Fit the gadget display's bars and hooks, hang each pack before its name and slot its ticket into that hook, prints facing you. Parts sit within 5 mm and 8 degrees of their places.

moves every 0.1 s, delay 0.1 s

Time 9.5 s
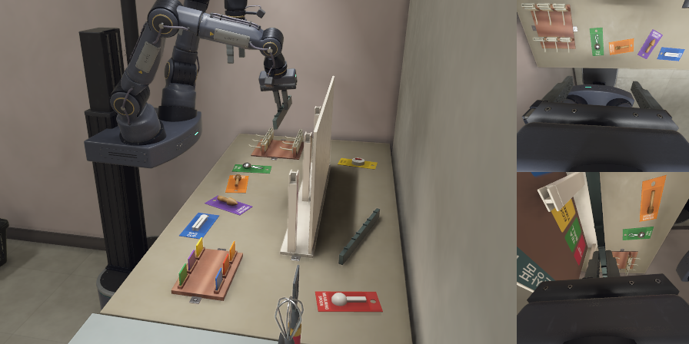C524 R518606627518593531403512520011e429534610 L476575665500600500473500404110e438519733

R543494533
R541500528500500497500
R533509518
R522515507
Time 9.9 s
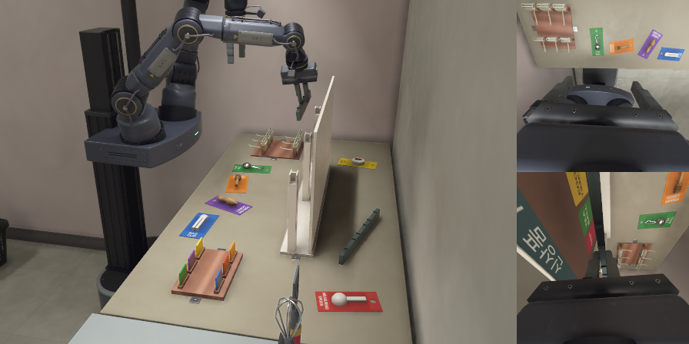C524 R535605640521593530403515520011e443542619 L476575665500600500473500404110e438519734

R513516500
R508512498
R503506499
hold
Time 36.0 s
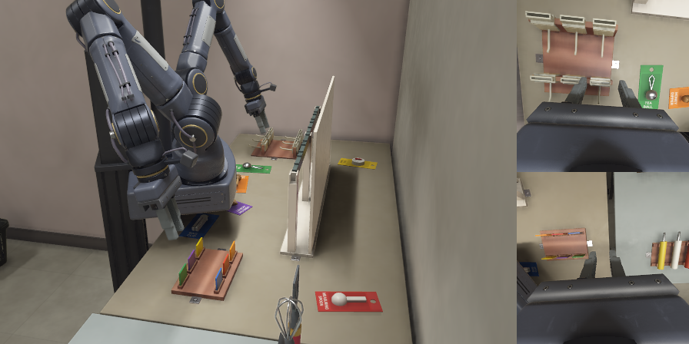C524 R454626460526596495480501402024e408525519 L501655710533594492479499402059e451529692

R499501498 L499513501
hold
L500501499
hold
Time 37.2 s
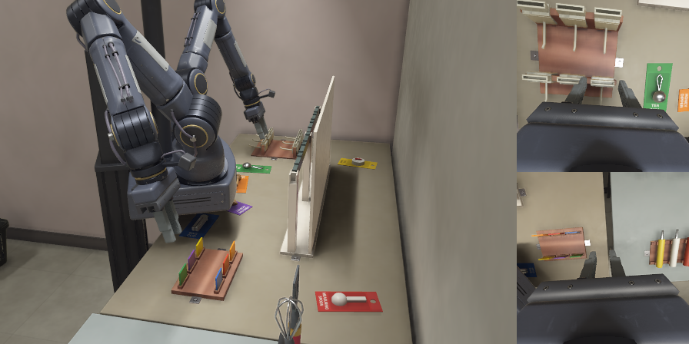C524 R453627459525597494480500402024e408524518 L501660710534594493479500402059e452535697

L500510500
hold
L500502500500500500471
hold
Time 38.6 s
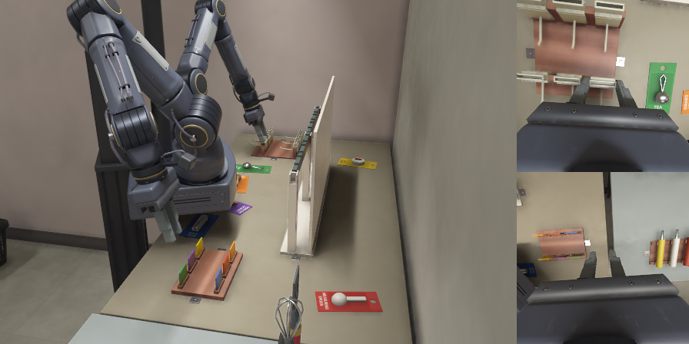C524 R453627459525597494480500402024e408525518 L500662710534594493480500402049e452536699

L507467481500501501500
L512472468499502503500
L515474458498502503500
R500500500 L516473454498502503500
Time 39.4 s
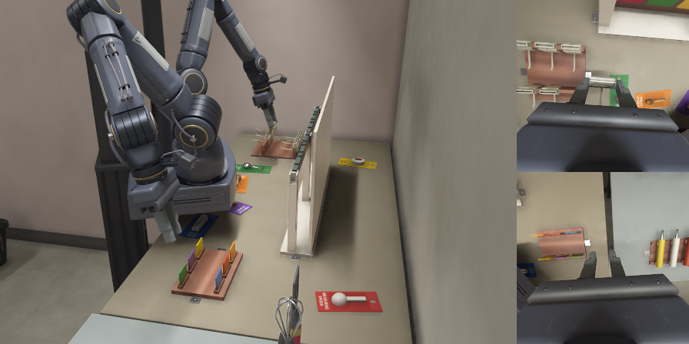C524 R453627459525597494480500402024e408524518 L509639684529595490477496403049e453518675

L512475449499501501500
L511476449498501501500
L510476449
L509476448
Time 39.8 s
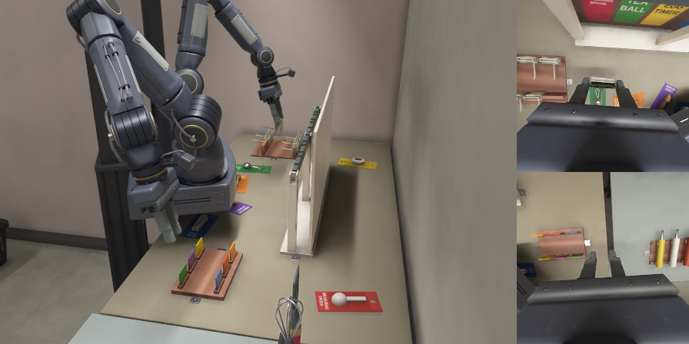C524 R453627459525597494480500402024e408524518 L514628663526596488475494403049e449513666

L508477448499500500500
L507479449
L507479448
L506479447
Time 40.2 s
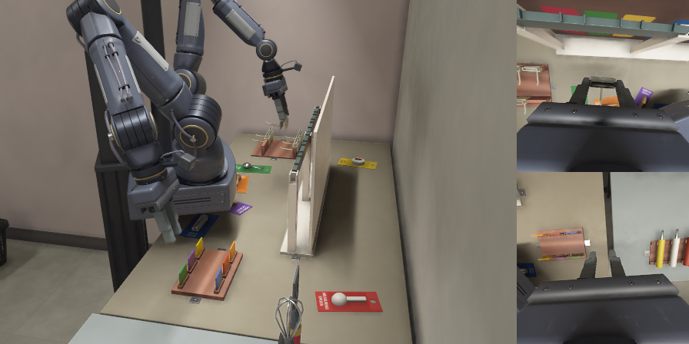C524 R453627459525597494480500402024e408524518 L518619641526596487475494403049e446510661

L505480448499500499500
L505481446
L504482446499500499500
L504483446
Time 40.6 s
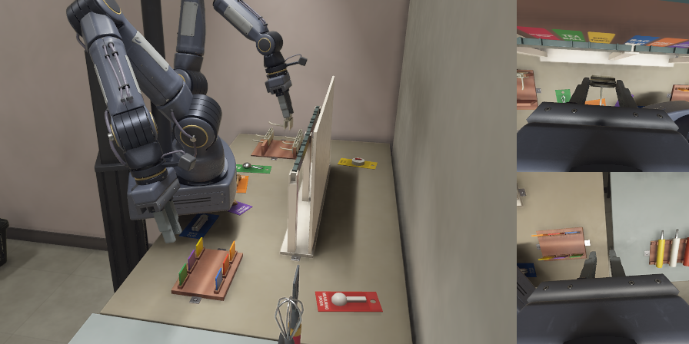C524 R453627459525597494480500402024e408524518 L520611619527595487475494403049e448509656

L503484445499500499500e511497474
L503486446500500499500
L502487446500499498500
L502488445500499498500
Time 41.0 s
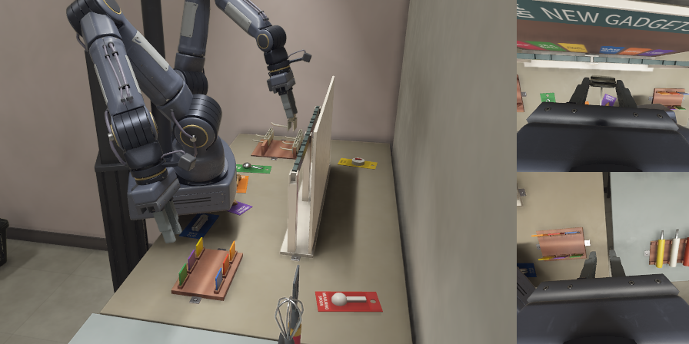C524 R453627459525597494480500402024e408524518 L521604596528595487475494403049e453508645

L501490446500499498500
L500492446501499499500
L500495446501499499500
L500497445501499498500
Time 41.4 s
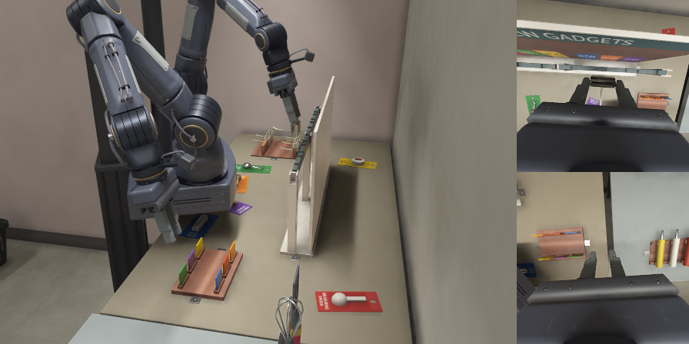C524 R453627459525597494480500402024e408524518 L522600572530595489477496403049e457509631

L499501445502499498500
L499505449502499498500
L499511460501499499500
L499515474501499499500
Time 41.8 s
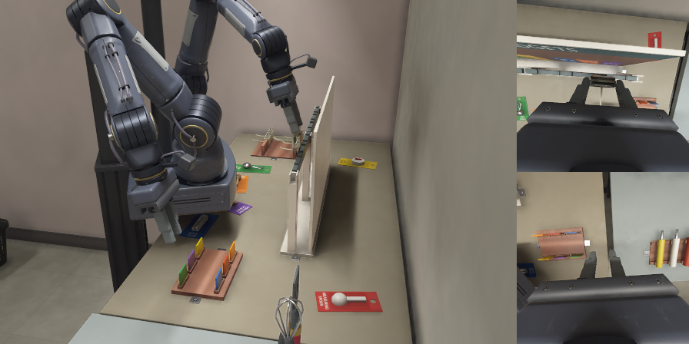C524 R453627459525597494480500402024e408524518 L522600549533594492479499402049e461513612

L499516488
L500514497
L500508501
hold
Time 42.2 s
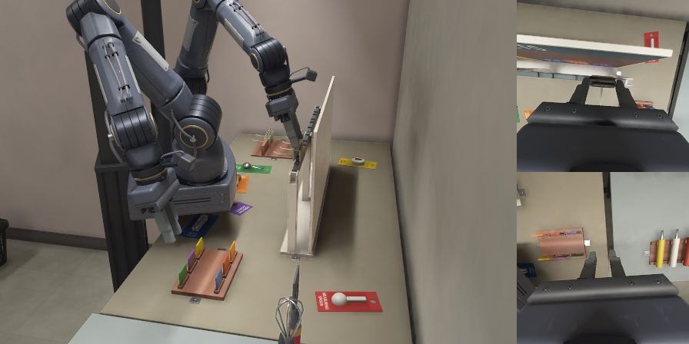C524 R453627459525597494480500402024e408524518 L521607542534594493480500402049e463517604

hold
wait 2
L500499502
L500499503
hold
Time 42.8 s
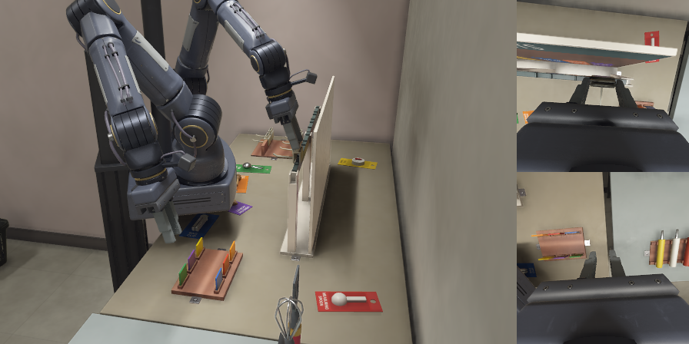C524 R453627459525597495480500402024e408524518 L521607542533594493480500402049e463517604

hold
hold
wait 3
L500498501499501501500
L500497501498502502500
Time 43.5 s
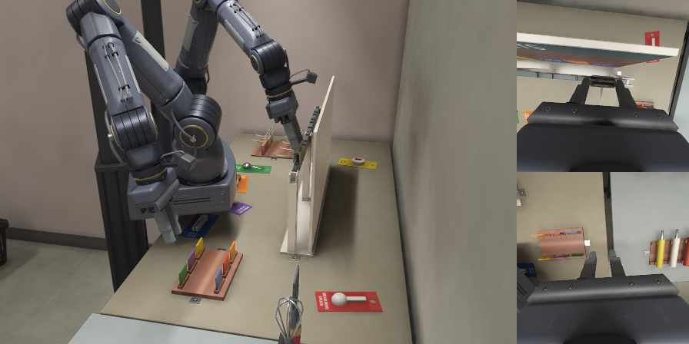C524 R453627459525597494480500402024e408524518 L521607542533594493480500402049e463517604

L500497501497502503500
L500497501497501503500
L501498501498501502500
hold
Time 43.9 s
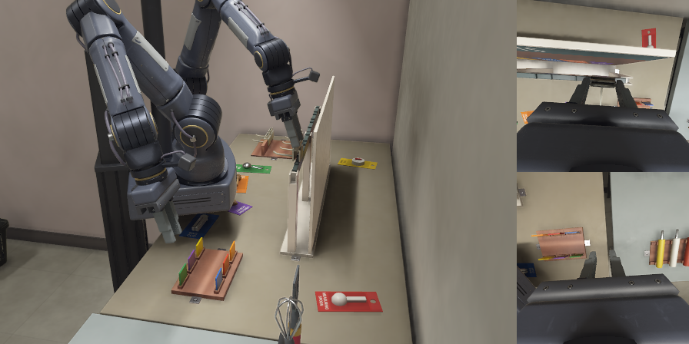C524 R453627459525597494480500402024e408524518 L522606542529595489477496403049e465516607

hold
hold
L499500501
L499502501
L500504501
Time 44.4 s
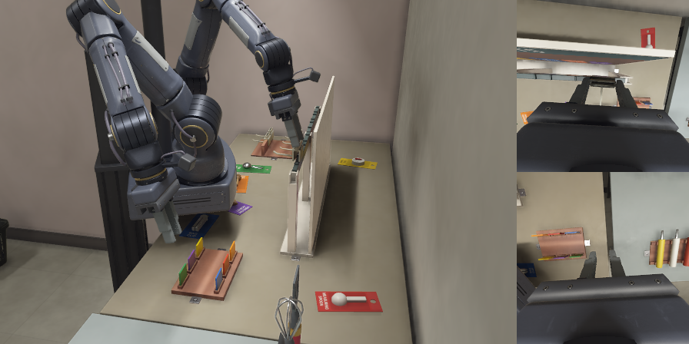C524 R453627459525597494480500402024e408524518 L522607542529595489477495403049e465516607

L500505501
L500505501
L499506501
L499508501
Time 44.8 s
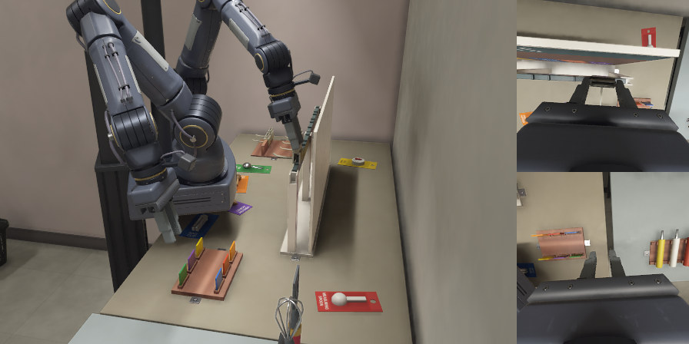C524 R453627459525597494480500402024e408524518 L522608542529595489477496403049e466517607

L500499501
hold
hold
hold
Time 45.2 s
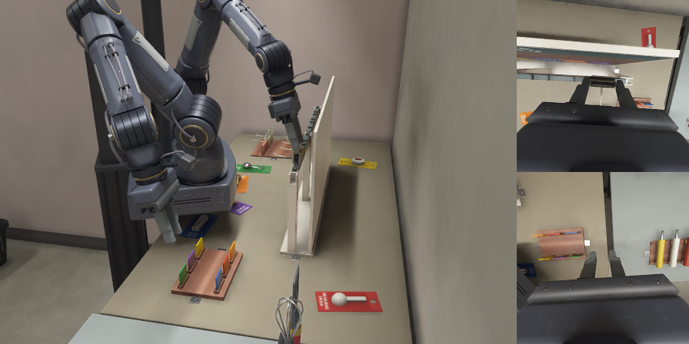C524 R453627459525597494480500402024e408524518 L522608542529595489477495403049e466517607

hold
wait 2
L500497502
L500496501
L500499501
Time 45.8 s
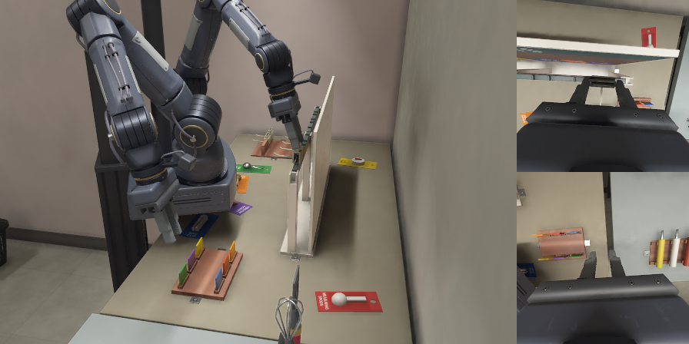C524 R453627459525597494480500402024e408524518 L522608542529595489477496403049e466517607

L500503501
L500505501
L500506501
L500507501
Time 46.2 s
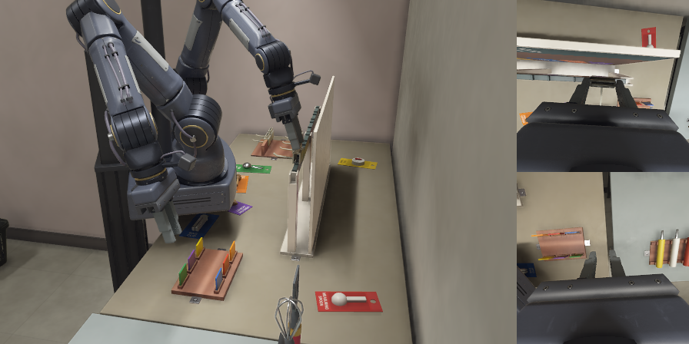C524 R453627459525597494480500402024e408524518 L522608542529595489477496403049e466517607

L500507501
L500506501
L500506501
L500506501
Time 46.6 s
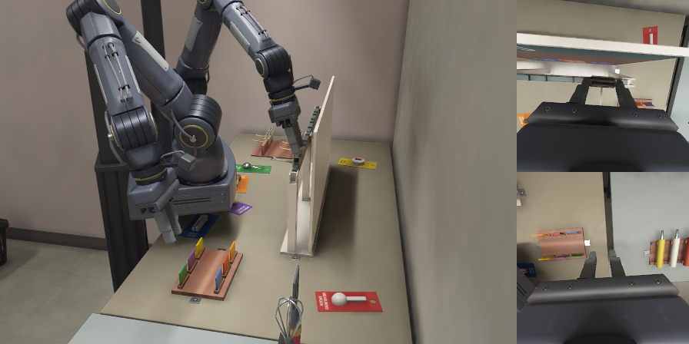C524 R453627459525597494480500402024e408524518 L522611542529595489477496403049e466518606

L500505501
L500505501
L500505501
L500505501
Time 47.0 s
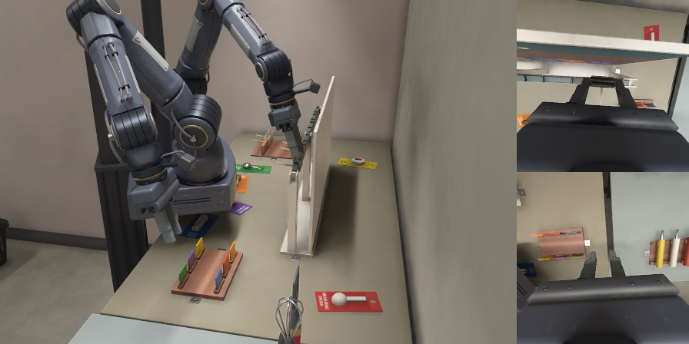C524 R453627459525597494480500402024e408524518 L522614542529595489477496403049e467518605

hold
hold
L500500501500500500510
hold
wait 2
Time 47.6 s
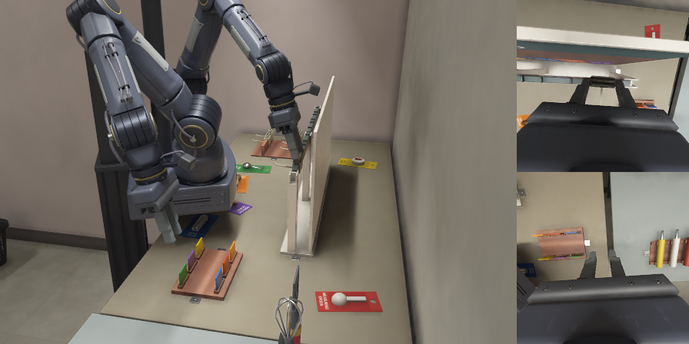C524 R453627459525597494480500402024e408524518 L522615542529595489477496403049e467519604

hold
hold
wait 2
L499498502
L497492502
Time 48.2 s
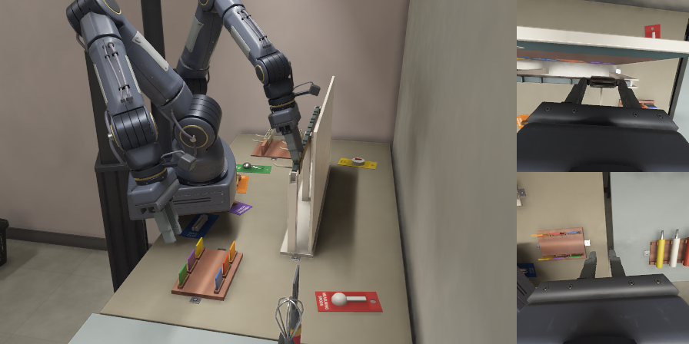C524 R453627459525597494480500402024e408524518 L522615542529595489477496403059e467519604

L496486505
L495483513
L495484526
L497489541
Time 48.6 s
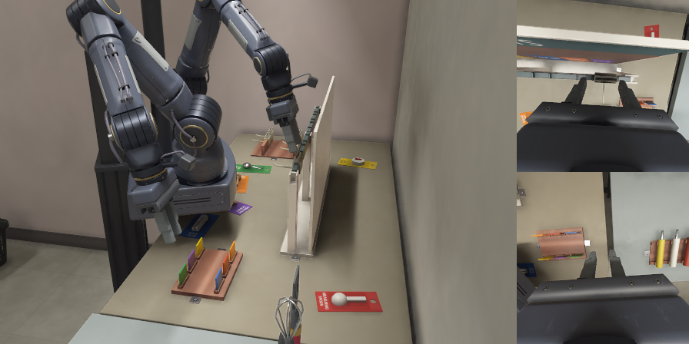C524 R453627459525597495480500402024e408524518 L520610546529595489477496403059e465516608

L499495552
L500499558
L500502559
L500504559500500501500
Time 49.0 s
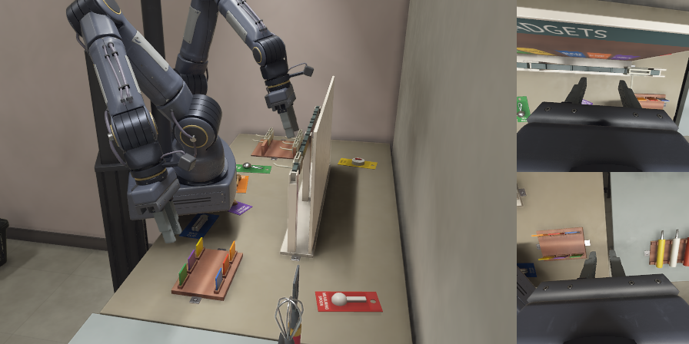C524 R453627459525597495480500402024e408524518 L520608567529595489477495403059e461511623

L500505559
L501507558
L500509558
L500510558
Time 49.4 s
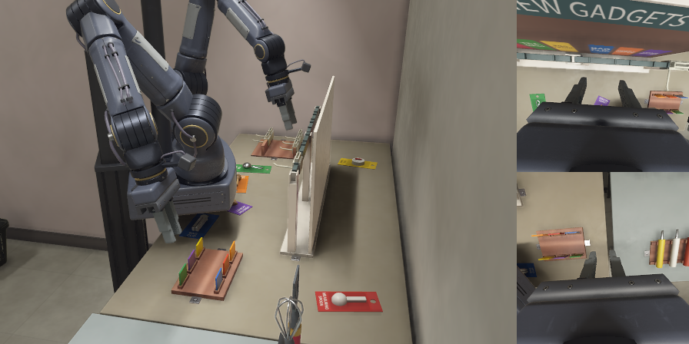C524 R453627459525597495480500402024e408524518 L520610591528595488477495403059e457509639

L500511559501500501500
L501512557
L500513557
L500514557
